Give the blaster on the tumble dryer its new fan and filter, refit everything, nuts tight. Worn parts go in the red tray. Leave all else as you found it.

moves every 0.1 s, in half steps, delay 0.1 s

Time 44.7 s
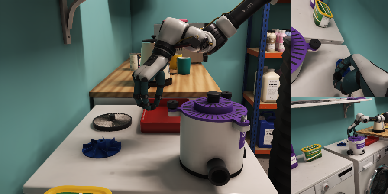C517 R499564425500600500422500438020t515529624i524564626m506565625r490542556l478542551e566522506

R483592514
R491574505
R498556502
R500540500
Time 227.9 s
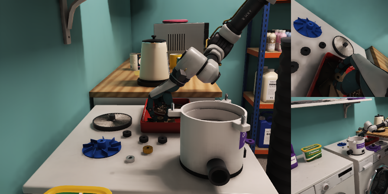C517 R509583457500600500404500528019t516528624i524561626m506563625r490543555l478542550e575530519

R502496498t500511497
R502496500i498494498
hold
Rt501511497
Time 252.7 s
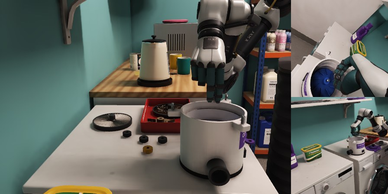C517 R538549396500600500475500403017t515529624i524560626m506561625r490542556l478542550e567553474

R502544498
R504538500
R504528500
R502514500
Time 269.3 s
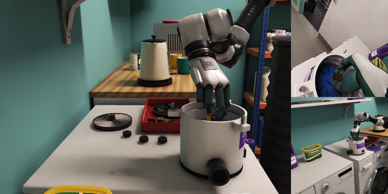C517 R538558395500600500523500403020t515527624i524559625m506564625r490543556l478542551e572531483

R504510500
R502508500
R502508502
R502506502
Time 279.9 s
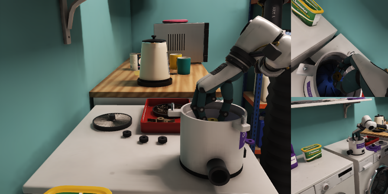C517 R538561396500600499402500518021t515529625i524564626m506564625r490542556l478542551e602533459

R502496500502586500500t502510497i499495498m500495498
R502496502502550500500t501502500i500499500m500499500
R502496502502512500500t501499500i500502500m500501500
R504496502500468500500t501497500i500504500m500504500
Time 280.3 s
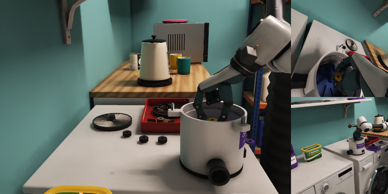C517 R538561396500600500415500553023t514527625i524565626m506565626r490542556l478542551e600526451

R504496500500430500500t501494500i500507500m500507500r500500501l500499501
R504498502500400500500t500492499i500507500m500509500r500500503l501498503
R502496502502382500500t500495500m500505500r500499503l501498506
R502496502500376502500t500498500r500498507l500499503
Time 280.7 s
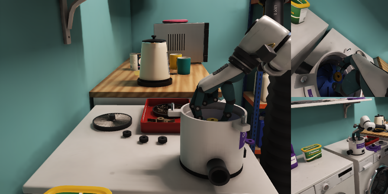C517 R538561396500600500400500499038t515520624i524573625m506574625r490542559l478540554e602536462

R502496500500374502500t500501500l500500502
R502498500500374500500r500499505l500500502
R502496500500374500500
R502496500500378500500
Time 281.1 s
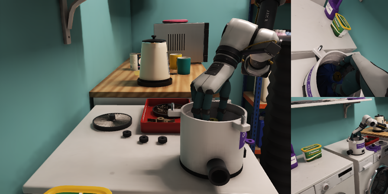C517 R538561396499600501434500425038t515520624i524573625m506574625r490540565l478540557e593540478

R504496500500378500500l501500502
R504496500500378498500
R504496500500376498500t500505500i500495500m500495500l501499502
R502496502500378498500
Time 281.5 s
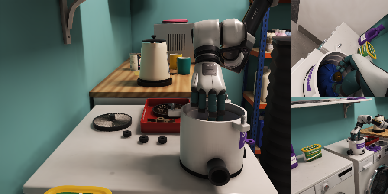C517 R538561396498600501509501400036t515522624i524572625m506572625r490540566l479540559e576533484

R502496500500382498500t500505500i500495500m500495500
R502494500500392496500t500504500i500495500m500495500
R502494500500408498500t500504500i500495500m500495500
R502494500500442498500t500502500i500495500m500495500
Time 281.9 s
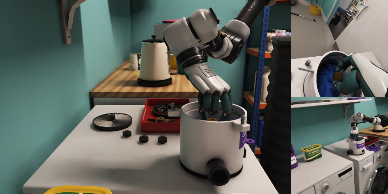C517 R538561396499600500571500430024t515527625i524566626m506566626r490540566l479539560e568522471

Rt500499500i500499500m500495500
Rt500505499i500497499m500499499
R504496504t500512497i499495498m500498498r500501498l500500498
Rt500513497m500497498r500500497
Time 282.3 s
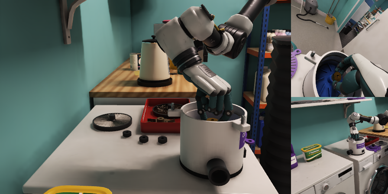C517 R538561396500600500579500438022t515527625i524564625m506564625r490540565l479539559e568520467

Rr500500497l501500497
R504496502500516500500i499494498m500495498r500500497
R504496502500546500500t501511497r500500497l501501497
R504496502500578502500r500500497
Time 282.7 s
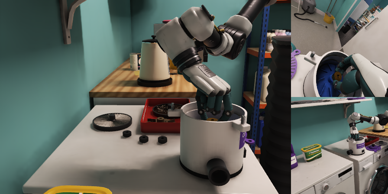C517 R538561396500600500571500430021t514528624i524564625m506564625r490540561l479539556e568522471

R504496502500602502500t502511497r500500497l500500498
R504496502500616500500t503514497i499493499m500494498r500501497l500500498
R504496500498624500500t504514496i499493498l500500498
R504496500498624500500i499492498r500501498l500501498
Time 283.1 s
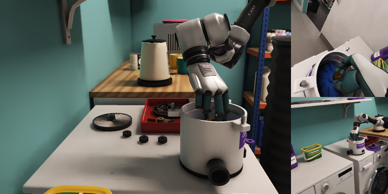C517 R538561396500600501507501400021t514529624i524565625m506564625r490541558l479540553e575533484

R504496500500622502500m500493497r500501498
R504496498500624502500l500501499
R504496498500624502500
R504496500500626502500r499502499l500501499
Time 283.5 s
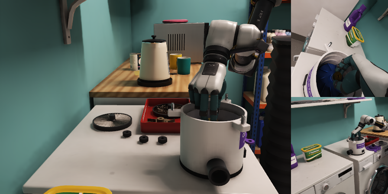C517 R538561396500600500432500426021t515529624i524564625m506564625r490542556l478541551e593540478

R502496500502626502500
R502496498502628500500
R502496498502626500500
R502496498502620502500
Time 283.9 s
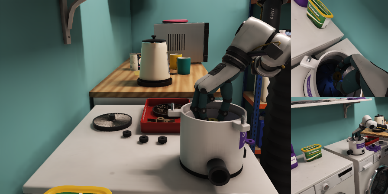C517 R538561396501600499400501501021t515528624i524564625m507564625r490543556l478542551e602535462

R502496498502606502500
R502494500502582502500t502509498i499496499m500496499
R502494500502550500500t501502500i500499500m500499500
R502494500502508500500t501498500i500502500m500502500
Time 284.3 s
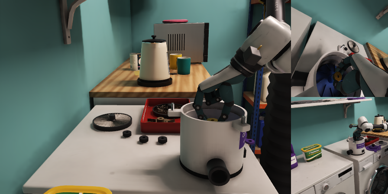C517 R538561396499600500415499553022t514527624i524564625m507564625r490543556l478542551e600526451

R502496500500464498500t501497500i500504500m500504500
R504496500500424500500t501493500i500509500m500508500r500499501l500499501
R504496502502396500500m500507500r500499502
R504496502502382500500t500496500r500498506l501498505
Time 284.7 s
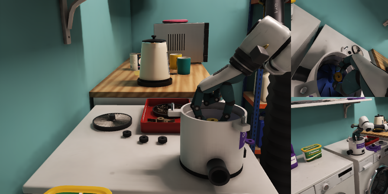C517 R538561395500600500401500516036t515521624i524572626m507572625r490542557l478541551e603533459

R502496502500378500500t500499500i499501500r500499504l501499504
R502496502500374500500r500499506l501499506
R502496502500374502500r500499505
R502496500500376500500l501499503
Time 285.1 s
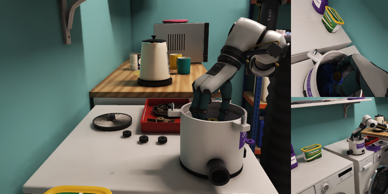C517 R538561396499600501421500439038t515520624i524573626m507573625r490540564l478539558e596540475

R504496500500376500500
R504496500500378498500r500500501l500500501
R502498500500378498500
R502496500500376498500t500505500i500495500m500495500
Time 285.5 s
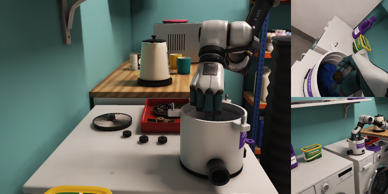C517 R538561396499600501490501401038t515520624i523573626m507573625r490540566l478539560e579536484

R502496500500378498500
R502494500500382498500t500505500i500494500m500495500
R502494500500394498500t500504500i500494500m500495500
R502494500500412498500t500504500i500494500m500495500
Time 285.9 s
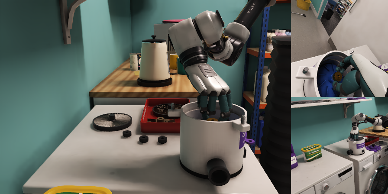C517 R538561396499600500562501422026t515526624i524566626m507567625r490540566l478539560e569525474

R504496500500448498500t500504500i500494500m500495500
R504496502500478498500t500499500i500500499m500495500
R504496504500496500500t500505499i500497499m500499500
R502496504t500512497i499495498m500498498r500501498l501501498
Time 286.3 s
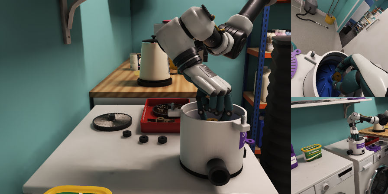C517 R538561395500600500579500438023t515526625i524564625m507563626r490540566l478539560e568520468

Ri499494499r500500497
R502496502500520500500t501511497m500496498r500500497l501500497
R504496500500550500500r500500497l501500497
R504496502500582500500i499494498r500500497
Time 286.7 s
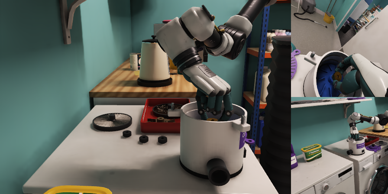C517 R538561396500600500570500428021t515528624i524564626m507564625r490540562l479540556e568523472

R504496502500604500500r500500497l500500498
R502496502500616502500t502511497i499494498m499495498r500500497l500500498
R504496500500622502500t502512497i499493498m499493497l500500498
R502496500498624502500t503513497i499492498r500501497l500501498
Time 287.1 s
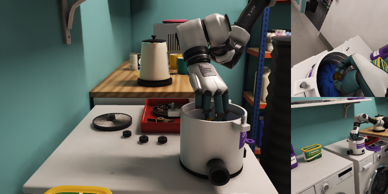C517 R538561396500600501505501400021t514528624i524564625m506565625r490540559l479540554e576533484

R502496500498622502500l500501498
R502496500500622502500
R502496500500624500500r500501499l500501499
R502498500502626500500
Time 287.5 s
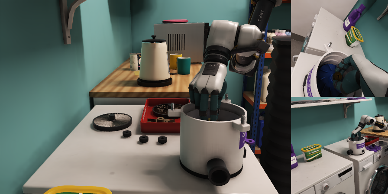C517 R538561396500600500431500428021t515528624i524564626m506564625r490541557l478541552e593540478

R502498500502626502500
R504496500502626502500m500494498r500501499
R504496500502626502500
R502496500502620500500
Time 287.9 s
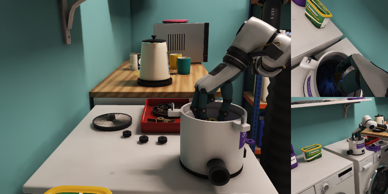C517 R538561396500600499400500502021t515528624i524564626m506564625r490542556l478542551e603535462

R502496500502606500500
R502496500500580500500t501508498i499496499m500497499
R504496502500544500500t500501500i500499500m500499500
R504496502500502500500t501498500i500502500m500502500
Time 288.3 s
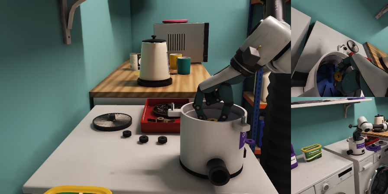C517 R538561396499600500416500554022t514527624i524564626m506565625r490542556l478542551e600526450

R504496502500458500500t501496500i500504500m500504500
R504498500500422500500t501493500i500510500m500508500r500499502l500500501
R502496502500394500500r500499504
R502496502502382500500t500497500i500505500l501498505
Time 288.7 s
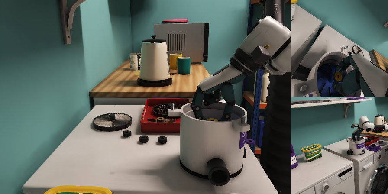C517 R538561396500600500401500515036t515521624i524573626m506572625r490542558l478542552e603533459

R502496502500376502500i499501500r500499506l500499503
R502496500500374502500l501498504
R502496500500374500500r500499505l501498503
R502496500500374500500r500500502l501499504
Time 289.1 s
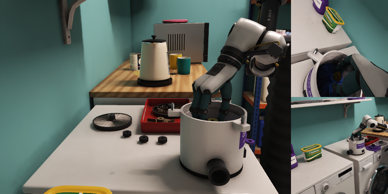C517 R538561396499600501422500438038t515520624i524574626m506573625r490540564l479539557e596540475

R504496500500376500500r500500502l500500502
R504496500500378498500
R504496500500378498500
R502496500500376498500t500505500i500494500m500495500l500500501
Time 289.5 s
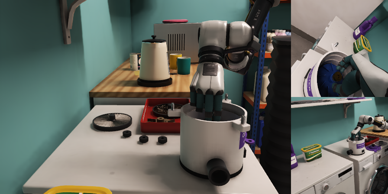C517 R538561396499600501491501400038t515520624i523574626m506573625r490540566l479539559e579535484

R502496500500376498500
R502494500500382498500t500505500i500494500m500495500
R502494500500394496500t500504500i500493500m500495500
R502494500500416498500t500504500i500494500m500495500
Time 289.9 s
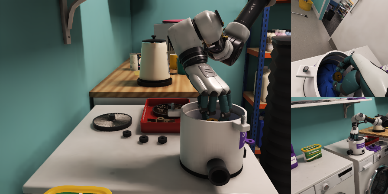C517 R538562396499600500563501423025t515526624i524566626m506567625r490540566l479539560e569524474

R504494500500450498500t500504500m500495500
Rt499500500i500499499m500495500
Rt500503499i500496499m500499499
Rt500509498i499494499m500498499r500500499l500501499
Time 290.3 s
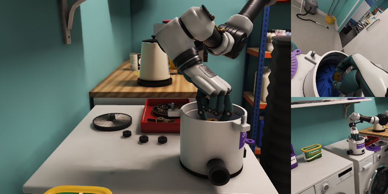C517 R538561395500600500579500438023t515525625i524564626m506563626r490540566l479539560e568520467

Rt501513497i499492498m500496498r500500497l501500497
R502496502500522500500m500495498l501500497
R502496502500552500500r500500497l501501497
R502496502500586502500m500495498r500500497l501500497
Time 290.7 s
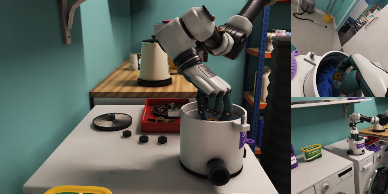C517 R538561396500600501569501428021t515527625i524563626m506563625r491540563l479539557e568523472

R502496502500606502500l500500498
R502498502498618502500t502513497i498492498m500494498r499500497l500500498
R502498502498622500500t502514496m500493497l500500498
R502496500498622500500t503515496i498491497m500492497r500501497l500501498
